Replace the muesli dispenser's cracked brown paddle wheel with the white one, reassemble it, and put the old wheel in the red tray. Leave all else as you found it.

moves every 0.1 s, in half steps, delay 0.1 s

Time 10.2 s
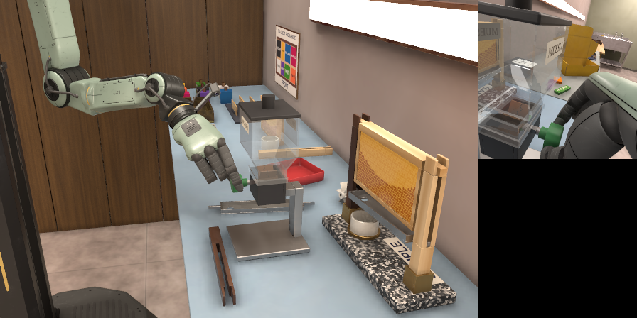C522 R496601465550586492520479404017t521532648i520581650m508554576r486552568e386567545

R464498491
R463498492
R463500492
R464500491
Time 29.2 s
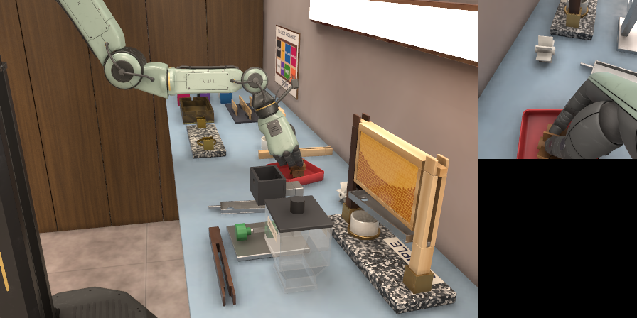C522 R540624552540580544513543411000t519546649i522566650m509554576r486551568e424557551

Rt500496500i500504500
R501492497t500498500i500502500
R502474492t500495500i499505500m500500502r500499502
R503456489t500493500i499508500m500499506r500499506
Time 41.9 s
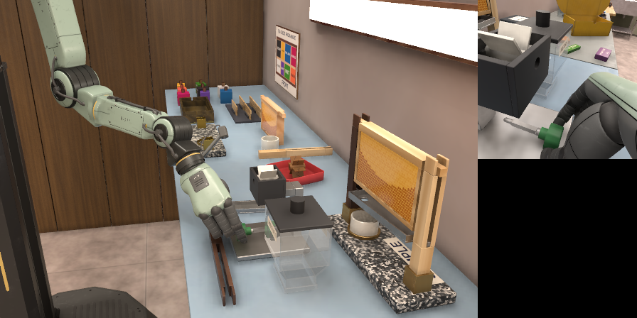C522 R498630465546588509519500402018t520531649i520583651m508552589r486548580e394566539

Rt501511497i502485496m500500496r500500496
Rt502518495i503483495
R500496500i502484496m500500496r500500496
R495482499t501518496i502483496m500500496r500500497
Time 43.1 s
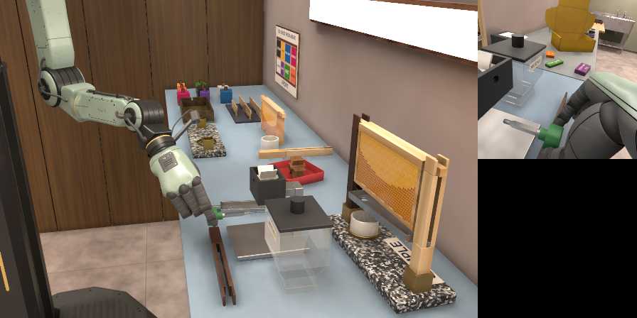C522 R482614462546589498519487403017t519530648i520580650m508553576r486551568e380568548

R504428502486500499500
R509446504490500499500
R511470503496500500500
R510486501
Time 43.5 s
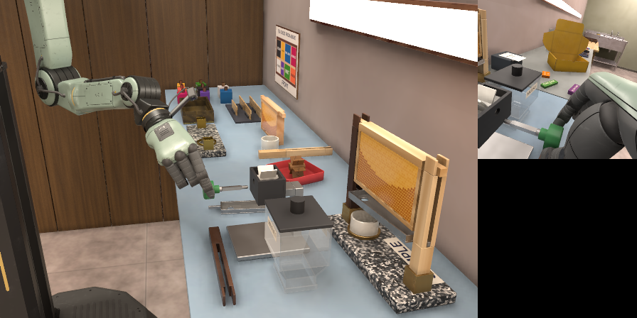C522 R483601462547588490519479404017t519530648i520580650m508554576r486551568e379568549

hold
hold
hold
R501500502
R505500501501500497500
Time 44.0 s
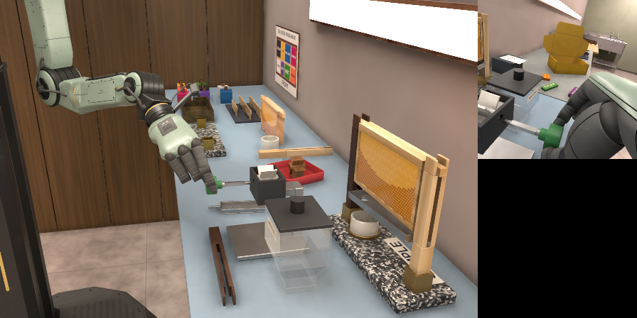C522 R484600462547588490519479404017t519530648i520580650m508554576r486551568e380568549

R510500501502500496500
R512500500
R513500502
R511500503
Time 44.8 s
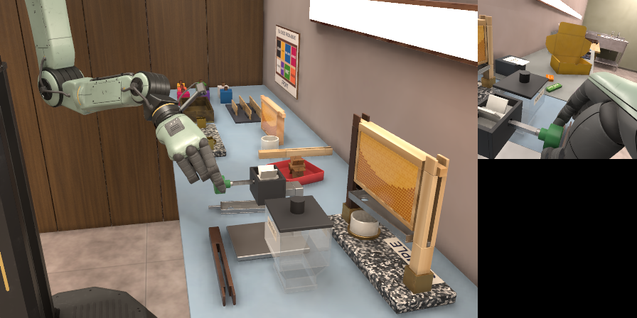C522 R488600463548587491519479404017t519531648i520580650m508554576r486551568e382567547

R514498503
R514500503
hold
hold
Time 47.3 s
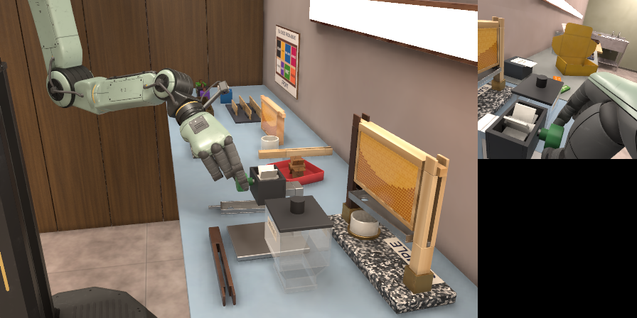C522 R500600466547588491518480404017t519531648i520581650m508554576r486552567e390567543

R508500502
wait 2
R504500500t504513498i502487497
Rt501504499i500496499
Rt500500499i500501500
R503500501t500499500
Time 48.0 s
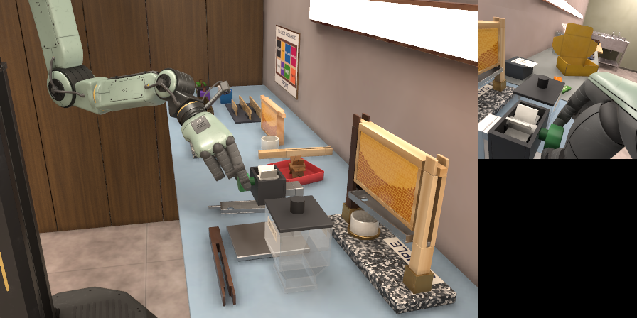C522 R500600466547588491519480404019t519530648i520581650m508554576r486552567e390567542

hold
Rt501499500i500501500
Rt501498500i500503500
R498490501t501495500i499507499m500499504r500499504
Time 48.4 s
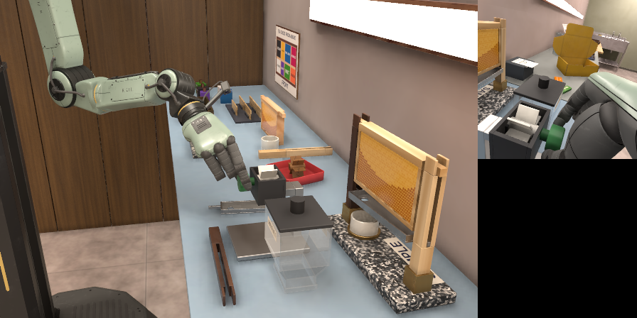C522 R501600466548587491519480404021t519528648i520583650m508554576r486552567e390567543

R497472502i500505500m500499508r500497507
R497454502t500498501i500502500m500498509r501497508
R497442499m500500507r500499507
R503446489501496502500m500501506r500500506
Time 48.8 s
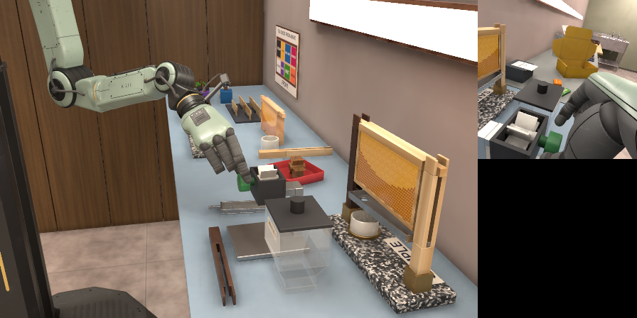C522 R500593466548587491519480404027t519524648i520588650m508552585r487548575e391567542

R514462473504490502500t500505499i500495499m500501503r500500503
R528476453508482505500t500502500i500499500m500500502r500500502
R538488432510474505500t500503500i500498500
R545494419510468505500t501506499i501495499m500500498r500500498
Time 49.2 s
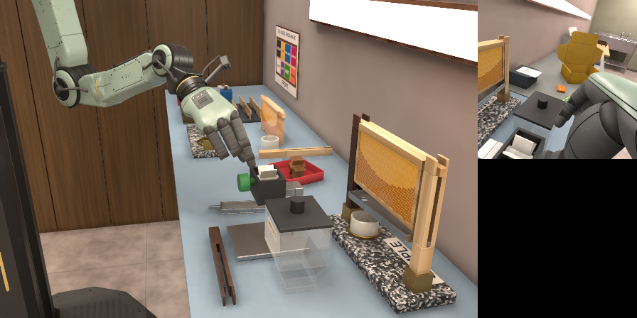C522 R504585459546589499529484406024t519526648i520586650m508552589r486549579e400564533

R546502414510466505500t500499500i499500500m500500501r500499500
R545510419510470505500i500502500m500500501r500500501
R538516432509474504500
R534520440509476504500
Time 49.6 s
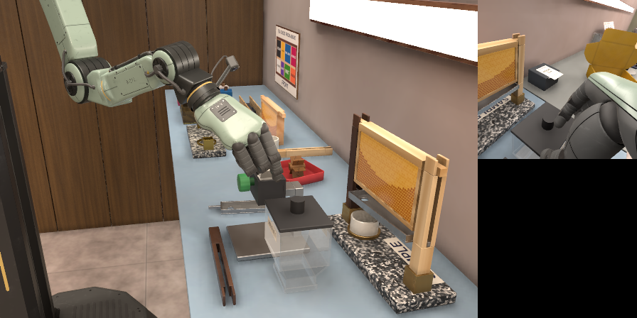C522 R514586442540590517551493414023t519527648i520586650m508552589r486548580e414554513

R531520446507478503500
R527518451507482503500i499500500
R518514468504488502500
R506506487
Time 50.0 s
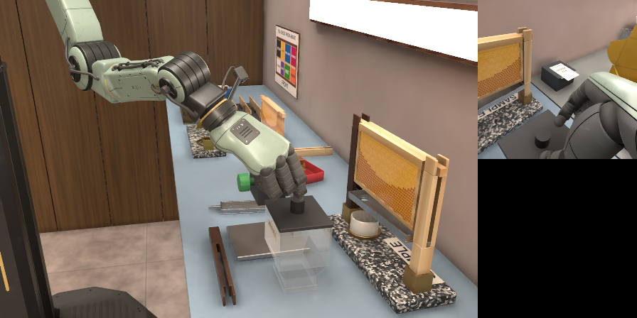C522 R520590431534590528564500423024t519526649i520587650m508552590r486549580e422543499

hold
hold
hold
hold
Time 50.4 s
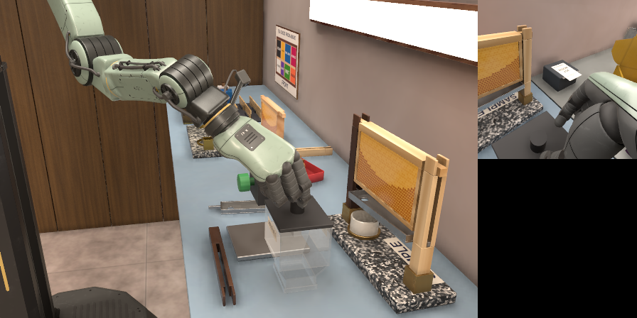C522 R520591430534590528565500424025t519526649i519587650m508552590r486549580e422543499

hold
R502502499
hold
hold
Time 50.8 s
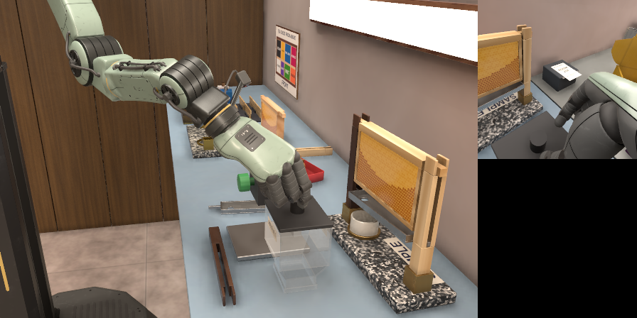C522 R521591430534590528565500424025t519526649i519587650m508552590r486549580e422543499

hold
R501500502
R506506506
R509514511
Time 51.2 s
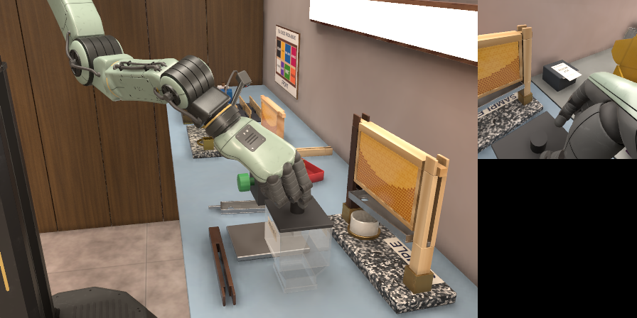C522 R521592431534590528565500424025t519526649i519587650m508552590r486549580e422543499

R513518513
R513518513t500502500
R512516512t500505500i500496500
R511516510t500508500i501493500
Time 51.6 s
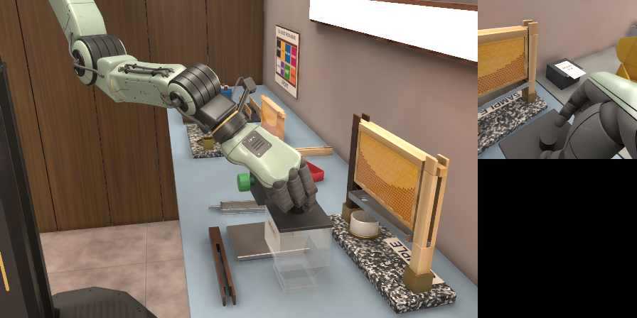C522 R524596433534590528565500424022t519528649i520586650m508552589r486549580e423543501

R507510508t500510500i501490500
R502502503t500511500i501490500
Rt500499500i500498500
Rt500502499i500498499m500500499r500500499
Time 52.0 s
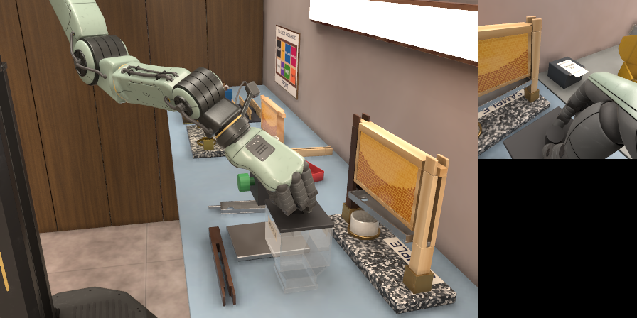C522 R525597434534590528565500424011t519535649i520578650m508552589r486549580e424543501

Rt501508497i501492497m500500496r500500496
Rt502514496i502488496
Rm500500496r500500496
Rt501514497i502487497m500500496r500500497
Rm500500496r500500497
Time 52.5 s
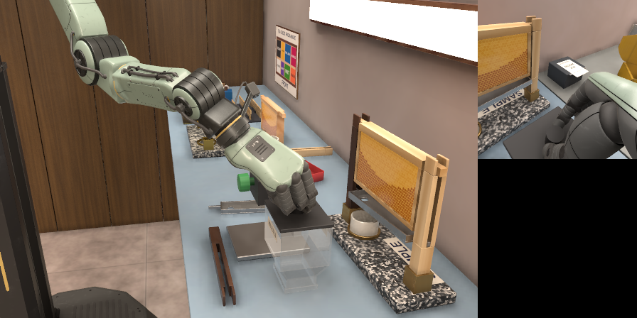C522 R525597434534590528565500424009t519537648i521577649m508552585r486549575e424543501

R498496501m500500496r500501497
R498496501t502513496m500500496r500501497
hold
Rm500500497r500501497
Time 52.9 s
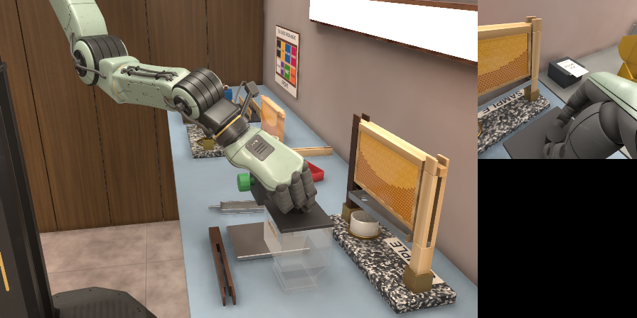C522 R525597434534590528565500424008t519537648i521577650m508552579r486550571e424544501

hold
R500492500m500501498r500501497
R500482500
R500466500
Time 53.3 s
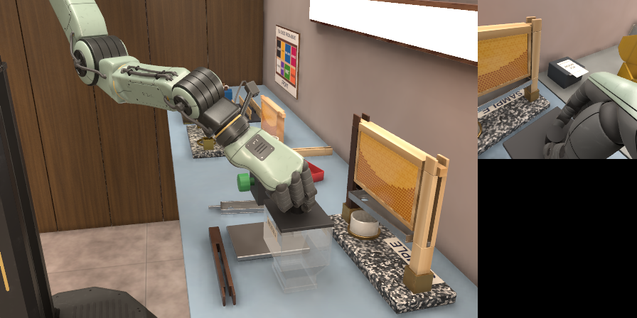C522 R525596434534590528565500424009t519537648i521577650m508553577r486551568e424544501

R498448501
R497430502499500498500
R498414504500500496500
R498406504499498494500
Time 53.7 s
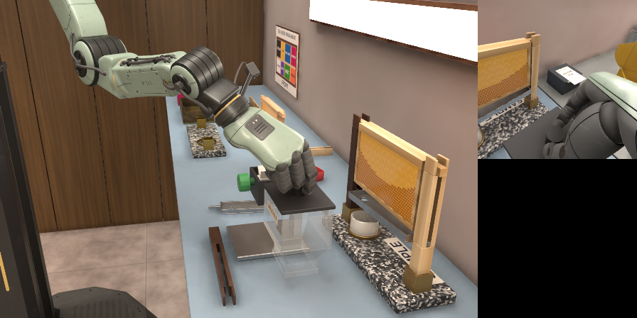C522 R525583434535590528565498424009t519537648i521577650m508553576r486551567e423544501

R498400504496498493500
R496400505497498495500
R495404508499498494500
R491414512499500494500
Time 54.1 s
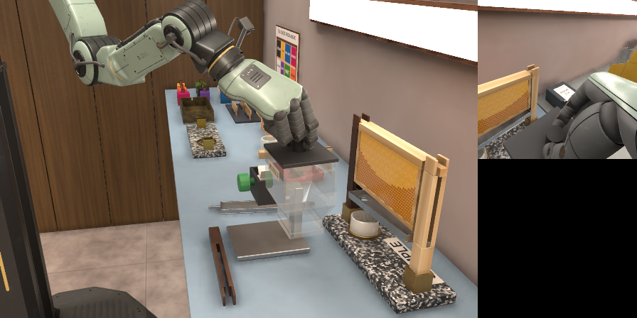C522 R524562435539589526565493424009t519537648i521577650m508553576r486551567e424543500

R487430522499500494500
R481450535499498494500
R475470548499498494500
R470486558498498497500
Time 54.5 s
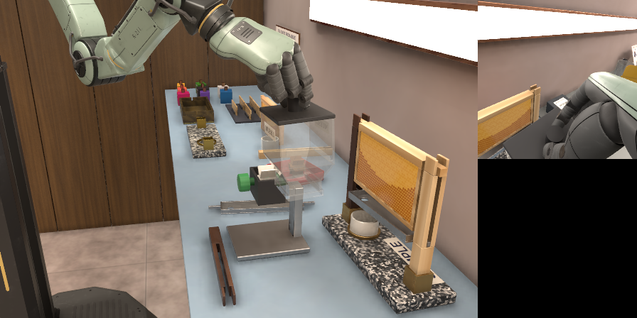C522 R521548441543587524565489425009t519537648i521577650m508553576r486551567e421546504

R465494566498498497500
R463498569499498494500
R463502569499498494500
R463502567500498496500
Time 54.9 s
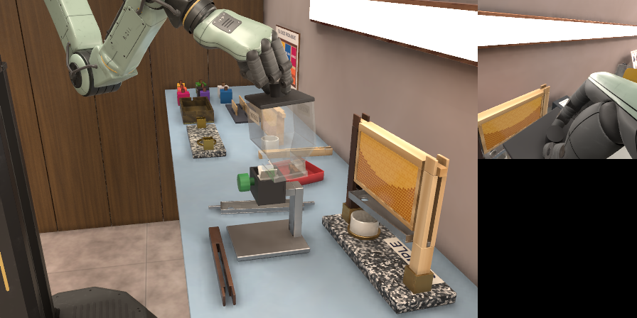C522 R513547455546586523565485425009t519537648i521577650m508553576r486551567e414555514

R465502566500498496500
R470504558
R474506546499500498500
R484512531499500498500
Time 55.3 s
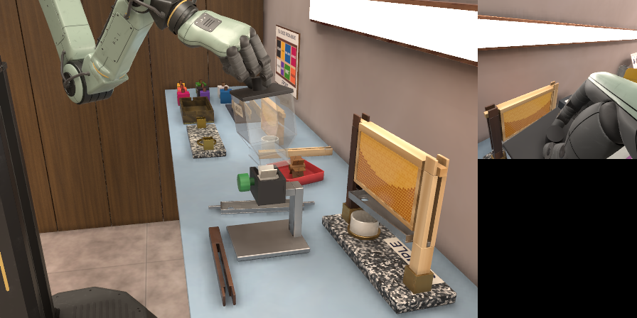C522 R506548469549585522564482426009t519537648i521577650m508553576r486551567e406560523

R492518517
R496516505
R498514501
R498510501
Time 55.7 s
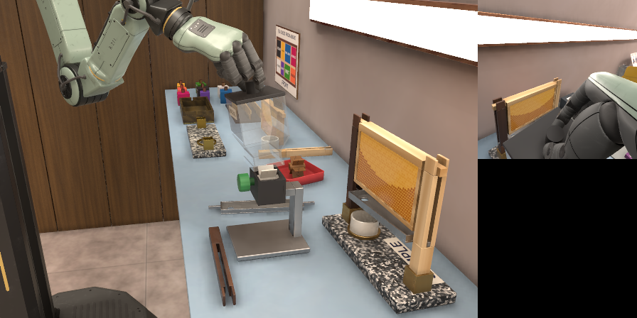C522 R505551472549584521564481426009t519537648i521577650m508553576r486551567e403562527

hold
hold
hold
R500500500502502499500
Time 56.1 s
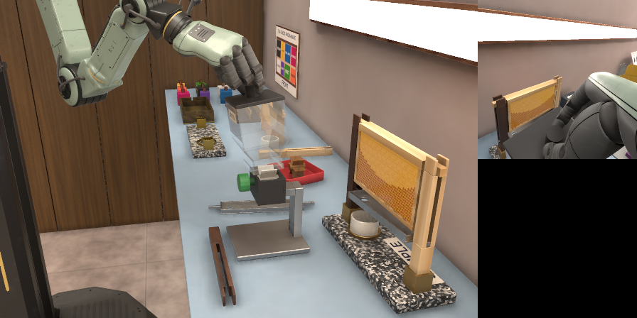C522 R504552472549584522564482426009t519537648i521577650m508553576r486551567e403562527

R500504500503506498500
R500508500
R502510499
R509508495495500496500
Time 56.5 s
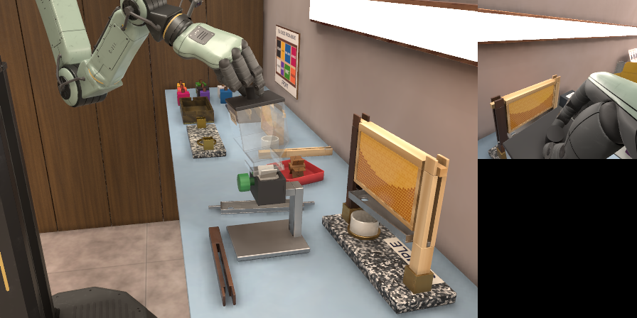C522 R505554472550584522562482424009t519537648i521577650m508553576r486551567e402563528

R518502491491502494500
R523500495494502501500
R523498503496500512500
R523498503494500518500t502511497m500501499r500501500
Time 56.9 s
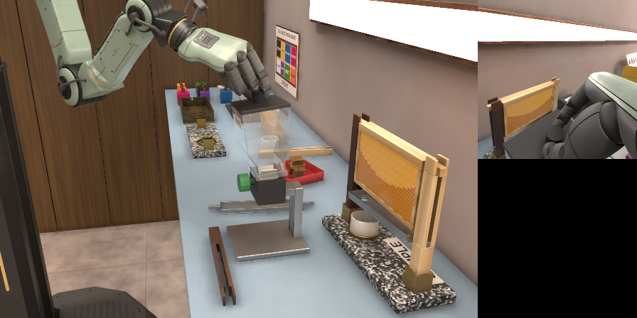C522 R509555471550585518562480424009t520538648i521578650m508553576r486551567e405562527

R522498501496502516500
R515500493504502514500
R508502486511500510500
R503500482514500508500
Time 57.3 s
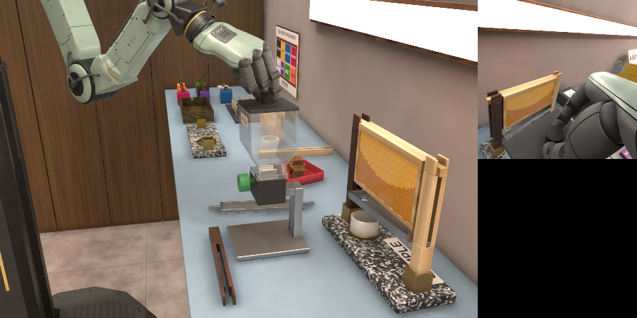C522 R512556470539590519564488424009t520538648i521578650m508554575r486552567e412558523

R503500482516500507500
R503502489513500506500
R499502498509500504500
R498500501504500502500
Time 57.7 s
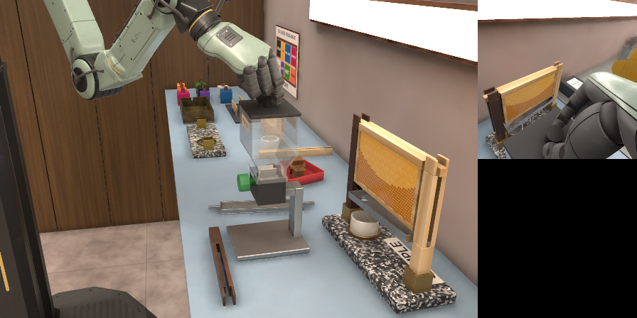C522 R513557468534589529564500423009t519537648i521577650m508554575r486552567e416555518

hold
R498498501
hold
hold
hold
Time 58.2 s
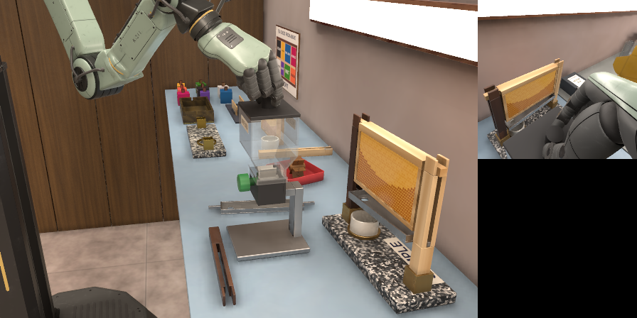C522 R513557468534589529564500423010t519537648i521577650m508554575r486552567e416555518

hold
R499500503
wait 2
R500500500t502509498i501490497
R500502500t501503499i501496499
Rt500499500i500501500
hold
Ri500501500
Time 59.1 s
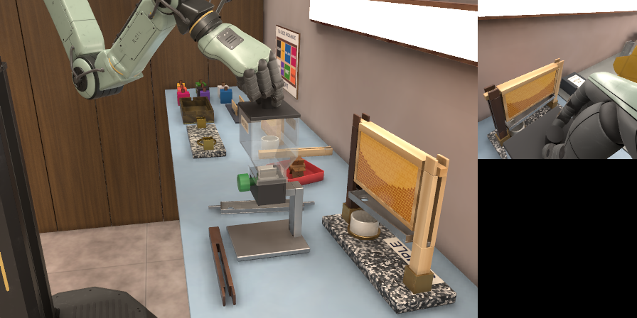C522 R513557468534589529564500423012t519535648i521579650m508554575r486552567e416555518

Rt500499500i500501500
Rt500497500i499503500
R496496498t500495500i499504500
R490482492t500497500
R481468484t500497500i500501500m500499504r500499503
R467460473t501495500i500503500m500498508r500499506
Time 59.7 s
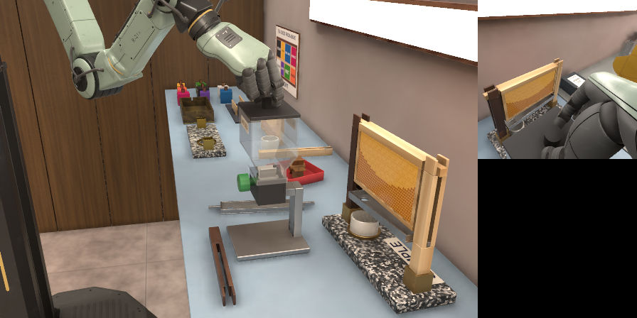C522 R511555467534589529564500423018t519531648i520583650m508554576r486552567e416555516

R459456464t501492500i500507500m500498509r500499506
R457456460t500492500m499499508r500499506
R459462464i500504500m499500506r500499505
R468470470r500498505
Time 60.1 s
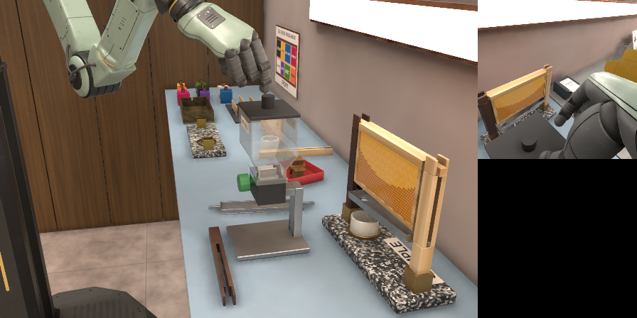C522 R503545459534589529564500423028t519523648i520589650m508552587r486550575e415552509

R479480480
R490492492
hold
Rm500500501
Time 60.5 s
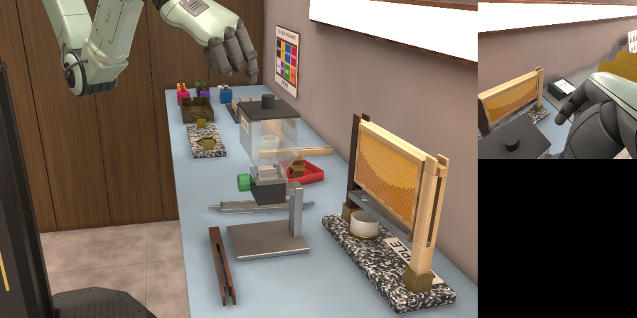C522 R499542455534589529564501423030t519522648i520590650m508552589r486548579e415551507

hold
hold
hold
hold
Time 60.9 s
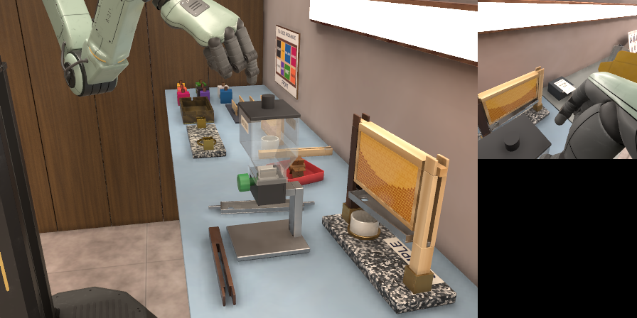C522 R499542455534589529564501423030t519522648i520590650m508552589r486548579e415551507

hold
hold
hold
hold
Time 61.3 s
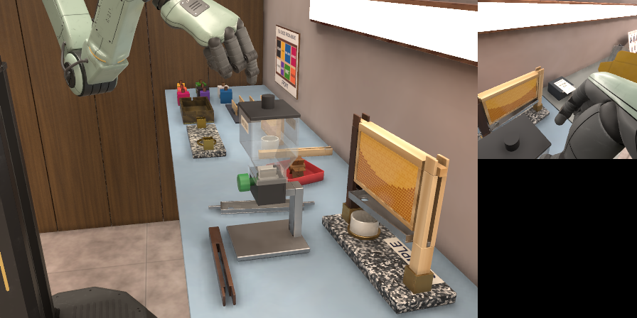C522 R499542455534589529564501423030t519522648i520590650m508552589r486548579e415551507

done
